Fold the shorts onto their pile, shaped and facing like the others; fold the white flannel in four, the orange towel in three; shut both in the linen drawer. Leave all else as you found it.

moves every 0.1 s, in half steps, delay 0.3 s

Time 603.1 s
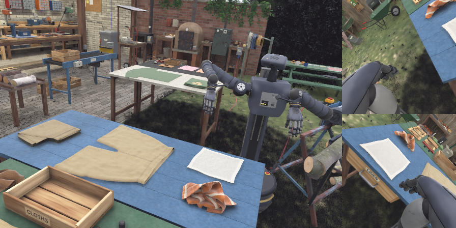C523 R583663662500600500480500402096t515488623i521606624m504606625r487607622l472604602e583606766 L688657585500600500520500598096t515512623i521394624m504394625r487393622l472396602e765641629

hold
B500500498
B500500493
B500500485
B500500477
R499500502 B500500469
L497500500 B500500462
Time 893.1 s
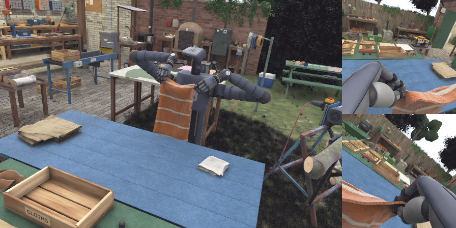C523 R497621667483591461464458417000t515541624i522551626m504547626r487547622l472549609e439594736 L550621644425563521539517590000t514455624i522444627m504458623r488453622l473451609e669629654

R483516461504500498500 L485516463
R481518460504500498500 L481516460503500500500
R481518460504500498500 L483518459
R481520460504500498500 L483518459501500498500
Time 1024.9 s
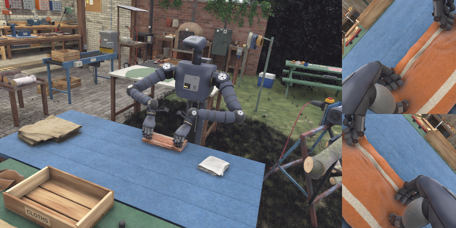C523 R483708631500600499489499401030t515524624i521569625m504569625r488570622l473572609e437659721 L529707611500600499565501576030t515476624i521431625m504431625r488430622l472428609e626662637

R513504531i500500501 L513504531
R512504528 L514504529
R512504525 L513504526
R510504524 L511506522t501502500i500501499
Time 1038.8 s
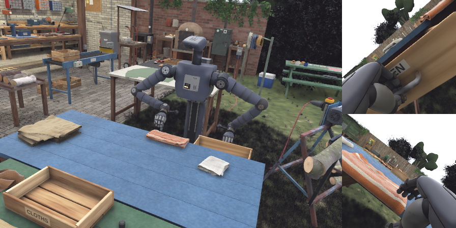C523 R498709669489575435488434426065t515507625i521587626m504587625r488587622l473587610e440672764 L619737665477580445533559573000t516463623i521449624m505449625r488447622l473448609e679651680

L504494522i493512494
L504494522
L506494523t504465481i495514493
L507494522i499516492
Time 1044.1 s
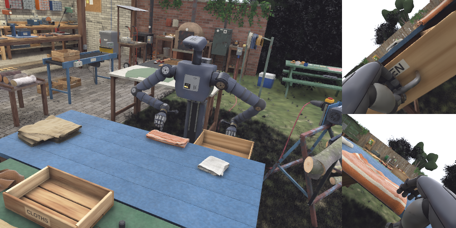C523 R498709669489575434488433426065t515507625i521587626m504587625r488587622l473587610e440672764 L631737692477580445533560573000t515462623i519449624m505451624r488448621l473448608e679656690

Ll500504499
hold
R500500500 Lt504474488i501513494m500504498r500506497l500503499
Lt501491497i501504498m500501499r500502499l500501500
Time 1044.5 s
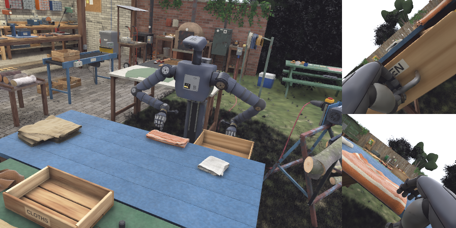C523 R498709669489575434488434426065t515507625i521587626m504587625r488587622l473587610e440672764 L631738692477580445534560573000t515462623i518449624m505451624r488448621l472448608e679656690

Lt500501500i500499500m500499500r500499500l500499500
Lt500502500i500498500m500498500r500498500l499498500
Lt500503500i499497500m500497500r500496500l499496500
Lt500503500i499496500m500496500r500496500l499495500
Lt500513500i500486501m500485501r501491500l499486501
Lt500512501i501485501m500487501r500486500l500486501
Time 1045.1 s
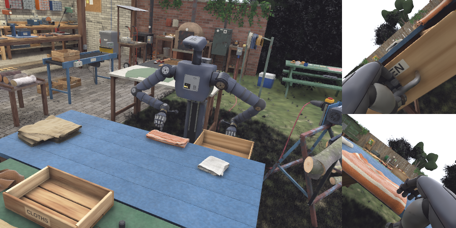C523 R498709669489575434488433426065t515507625i521587626m504587625r488587622l473587610e440672764 L631737692477580445534560573001t515465623i518448624m505449624r488446621l472446608e679656690

Lt500508501i501487501r500487500l501488501
Lm499492501l501493500
Li501497501m499491501l501496500
Lm499490501
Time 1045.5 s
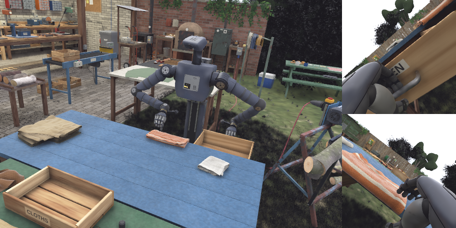C523 R498709669489575434488433426065t515507625i521587626m504587625r488587622l473587610e440672764 L631738692477580445533560573025t515476624i518435625m505437625r488435621l471432609e679656690

Li502499500m499490501
Lm499490501
Lm499490502
Lm499490502
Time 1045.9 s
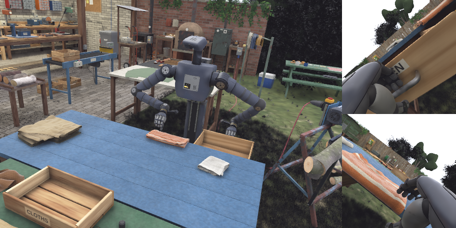C523 R498709670489575434488433426065t515507625i521587626m504587625r488587622l473587610e440672764 L631738692477580445533560573030t515477624i519430626m504434624r488429621l473427609e679656691

Lm499490502
Lm500489502
hold
Lm500488502
Lm500488503
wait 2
Lm500489502
hold
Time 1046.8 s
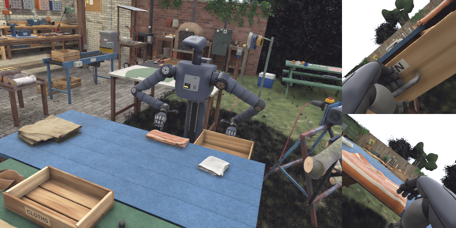C523 R498708670489575434488433426065t515507625i521587626m504587625r488587622l473587610e440672764 L631738693477580445533560573032t515477624i521430625m504431625r488429621l473427609e679656691

hold
L500486507502500501500
L503472519503498502500m499489502
L506464523
L508462523m500504499
L512456521m501509498
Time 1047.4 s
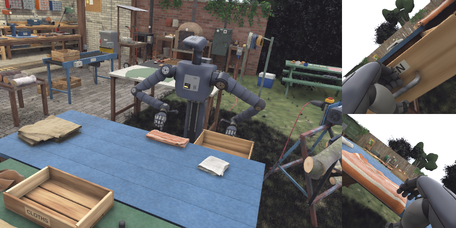C523 R498709670489575434488433426065t515507625i521587626m504587625r488587622l473587610e440672764 L632736694476581446532559574035t515477624i521430625m504423627r488429621l473427609e680656691

L513450516m501509498
L514446512
L514444507
L512444496504502498500
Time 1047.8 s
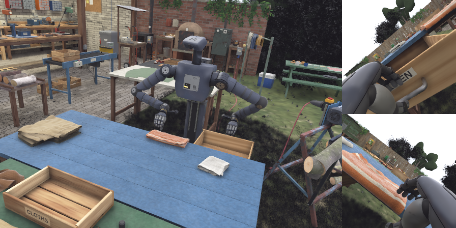C523 R498709670489575434488433426065t515507625i521587626m504587625r488587622l473587610e440672764 L634727699477581446532559574034t515477624i521430625m504426626r488429621l473427609e681652690

L509444487508506496500
L503444475511510495500
L497448466512510496500
L492464463508508499500
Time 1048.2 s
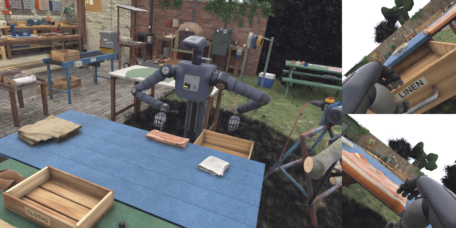C523 R498709670489575434488433426065t515507625i521587626m504587625r488587622l473587610e440672764 L636716700477582447533557575032t515477624i521430625m504429625r488429621l473427609e683644687

L489482463506504499500
L485492463
L481496460
L479496456
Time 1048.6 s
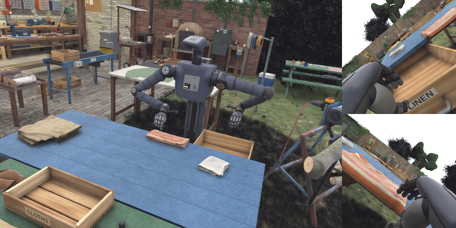C523 R498709669489575434488433426065t515507625i521587626m504587625r488587622l473587610e440672764 L636706692476587456540550577032t515477624i521430625m504429625r488429621l473427609e683629677

L475496451
L472498449
L471498448
L471498448
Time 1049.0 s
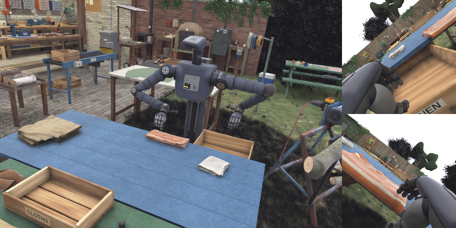C523 R498709669489575434488433426065t515507625i521587626m504587625r488587622l473587610e440673764 L631705683476587457540549577032t515477624i521430625m504429625r488429621l473427609e682623673

L473498452
L476500461
L479500471
L487500484
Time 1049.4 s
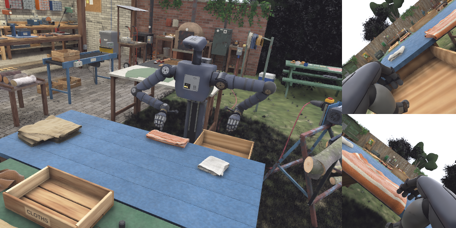C523 R498709669489575434488433426065t515507625i521587626m504587625r488587622l473587610e440672764 L625704672476587457540549577032t515477624i521430625m504429625r488429621l473427609e681617670

hold
L500498500
hold
L498500499t500505500i500495500m500496500r500495500l500495500
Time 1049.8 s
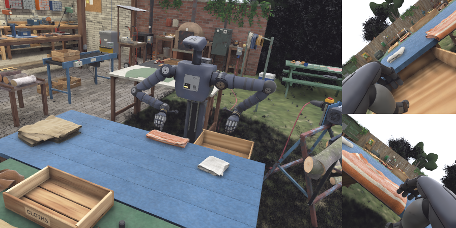C523 R498709669489575434488433426065t515507625i521587626m504587625r488587622l473587610e440672764 L622704667476587457540549577032t515477624i521429625m504429625r488429621l473427609e680616669

L491500492500502500500t500513500i500487500m500487500r500487500l500487500
L482500480t500516500i500485500m500485500r500485501l500484500
L472500471497502500500r500488500l500489500
L464500465497504500500
L457500460496504502500i500498500
L453500460496504502500
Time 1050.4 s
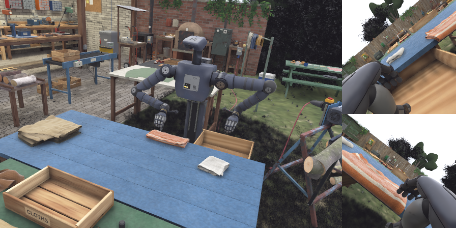C523 R498709669489575434488433426065t515507625i521587626m504587625r488587622l473587610e440672764 L620704665476587457540549577048t515484624i521421625m504421625r488421621l473418609e680615669

L449500462496504502500
L447498463497506500500
L447498468497506500500
L447500471496504502500
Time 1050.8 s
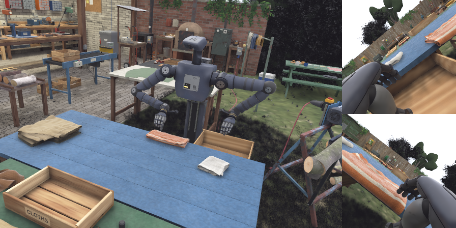C523 R498709669489575434488433426065t515507625i521587626m504587625r488587622l473587610e440672764 L611704656474586455542552575065t515493624i521413625m504414625r488412621l473411609e680617669

L447500475496504502500
L449498479496504502500
L448498483496504502500
L446500487496504502500
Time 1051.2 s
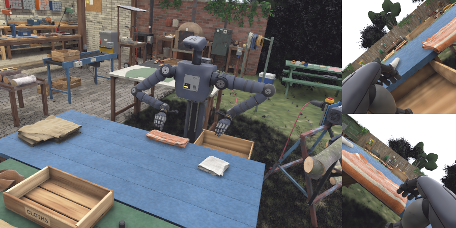C523 R498709669489575434488434426065t515507625i521587626m504587625r488587622l473587610e440672764 L601704650472585455544553572065t515493624i521413625m504414625r488412621l473411609e681624670

L444498490495504504500
L442498492494504505500
L442496496494504505500
L437496500494504505500
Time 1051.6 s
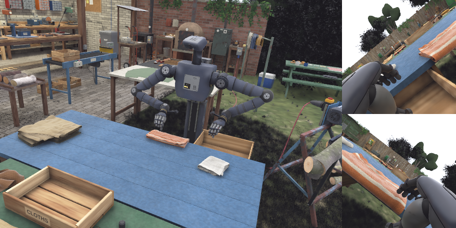C523 R498709669489575434488434426065t515507625i521587626m504587625r488587622l473587610e440672764 L588704645469583453546556569065t515493624i521413625m504414625r488412621l473411609e680634671

L436496501495504504500
L436494504495504504500e467566499
L437496507494504505500
L438498508494504505500
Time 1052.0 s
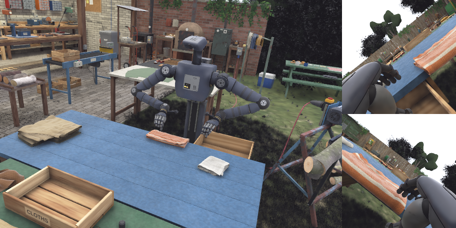C523 R498709669489575434488434426065t515507625i521587626m504587625r488587622l473587610e440672764 L574703644465579450546561565065t515493624i521413625m504414625r488412621l473411609e677649673

L442500510495504504500
L445504513496504502500
L450512516
L456520514
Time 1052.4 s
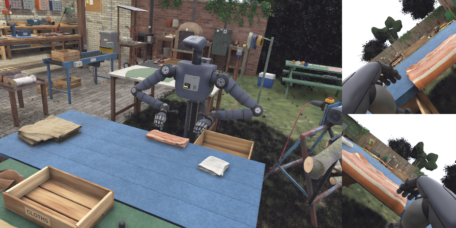C523 R498709669489575434488434426065t515507625i521587626m504587625r488587622l473587610e440672764 L562703644461576448545565561065t515493624i521413625m504414625r488412621l473411609e669664673

L465520512
L474516509
L487510505e487514498
Le496504495
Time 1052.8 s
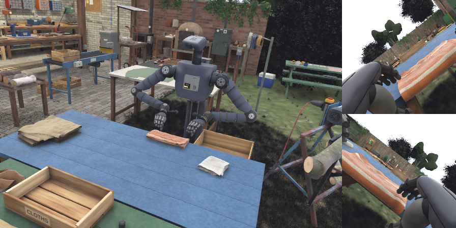C523 R498709669489575434488434426065t515507625i521587626m504587625r488587622l473587610e440672764 L549705647459575447546567559065t515493624i521413625m504414625r488412621l473411609e660675675

hold
hold
hold
hold
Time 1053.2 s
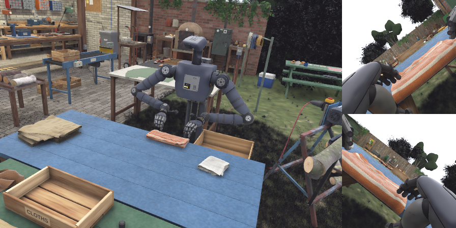C523 R498709670489575434488434426065t515507625i521587626m504587625r488587622l473587610e440673764 L546707648459574447546567559065t515493624i521413625m504414625r488412621l473411609e657679676

R500502500497500500500t500495500i500504500m500505500r500505500l500506498 L500502500499500502500t500504500i500495500m500495500r500496500l500496499
R498504499 L501504498496500502500
R498506496494500501500t500496500m500504500 L500508497495500504500t500504500
R496506495492500501500 L499510494494500505500i500499500
R496506495492498501500 L499510492494500505500
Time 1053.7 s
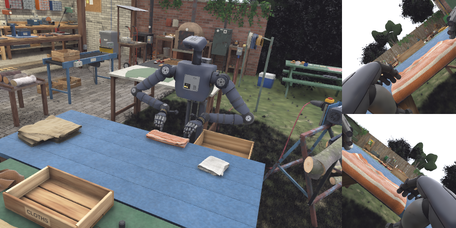C523 R498709669489574434488433427069t515505625i521589626m504589625r488589622l473589609e440673764 L546708648459574447545567558069t515495624i521411625m504411625r488411621l473409608e657679676

R495506494492498501500 L499508492494498505500
R496506492492500501500 L497508493494498505500
R496506492492500501500 L497508493492500504500
R496506492492500501500 L499506492491500506500
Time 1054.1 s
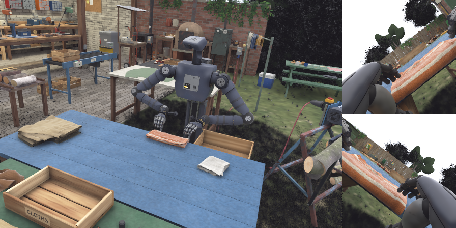C523 R497710668488570430489429431074t515502625i521591626m504591625r487592622l473592608e441673764 L546709647456570444543571555074t515498624i521409625m504409625r488409621l473407608e657680677

R496506492492500501500 L497506491493500507500
R496504492490500500500 L497506491494500505500
R496504492492500501500 L497506491495500504500
R496504492494500501500 L496504492495500504500
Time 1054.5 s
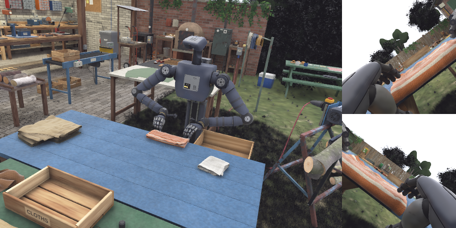C523 R496711666488565425490424435074t515502625i521591626m504591625r487592622l473592608e442674764 L545711645454565439539576551074t515498624i521409625m504409625r488409621l473407608e656681678

R495502489494500501500 L496502492495500504500
R495500489494500501500 L497502491
R495502489 L495502489499500502500
R495502489 L495502489499500502500
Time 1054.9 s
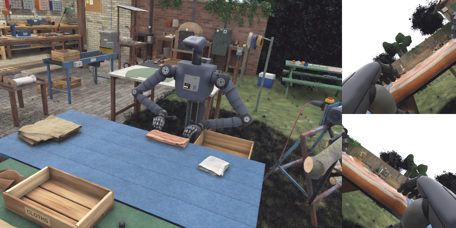C523 R495712664487561422490421440074t515502625i521591626m504591625r487592622l473592608e443675763 L544712643452560437537580548074t515498624i521409625m504409625r488409621l473407608e655682678

R495500489497500500500 L495500489
R495500489 L495500489499500502500
R495502489 L495500489
R495500489 L495500489497500500500
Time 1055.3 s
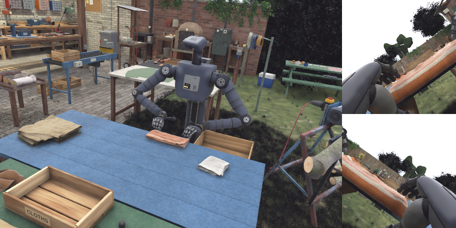C523 R494712662487559421491420441074t515502625i521591626m504591625r487592622l473592608e443676762 L543712641451559436536581547074t515498624i521409625m504409625r488409621l473407608e654682677

R496500492497500500500 L495500489
R496500492 L497502491499500502500
R497502491 L497502491
R495500489 L495500489
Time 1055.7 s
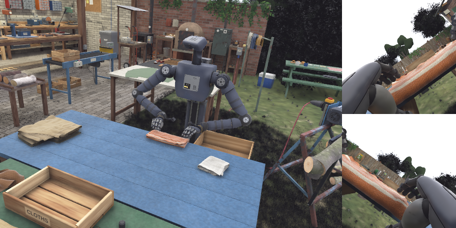C523 R493712659487558420491419443074t515502625i521591626m504591625r487592622l473592608e443676761 L542712639450558435535582546074t515498624i521409625m504409625r488409621l473407608e653683676

R495500489 L495500489
R495500489 L495500489
R495500489 L495500489
R495498489 L495498489
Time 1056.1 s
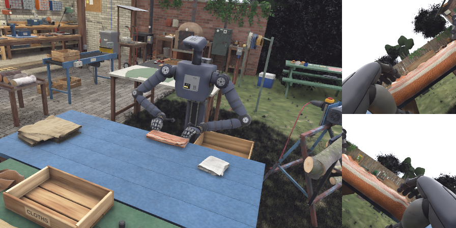C523 R492712657487557419491418443074t515502625i521591626m504591625r487592622l473592608e443677760 L541712636450557435535582546074t515498624i521409625m504409625r488409621l473407608e652683675

R495500489 L497500491
R495500489 L497500491
R495500489 L495500489
R495500489 L495500489
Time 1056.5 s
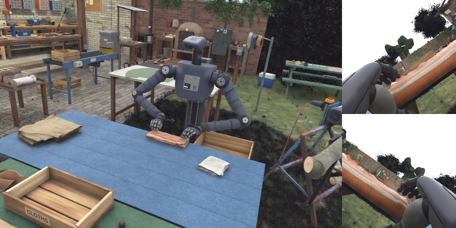C523 R491712655487557419491418443074t515502625i521591626m504591625r487592622l473592608e443677759 L540712634450557435535582546074t515498624i521409625m504409625r488409621l473407608e651683674

R495500489 L495500489
R496500492 L495500489e492498490
R496500492 L496498492
L499498494
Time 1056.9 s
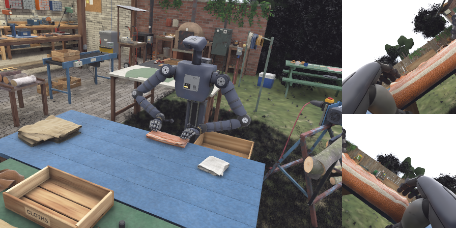C523 R490712653487557419491418443074t515502625i521591626m504591625r487592622l473592608e443677758 L539712632450557435535582546074t515498624i521409625m504409625r488409621l473407608e650683674

R500500497
L500500500
hold
Rt500502500i500499500m500497500r500498500l500497501 Lt500496500i500504500m500503500r500504500l500502501
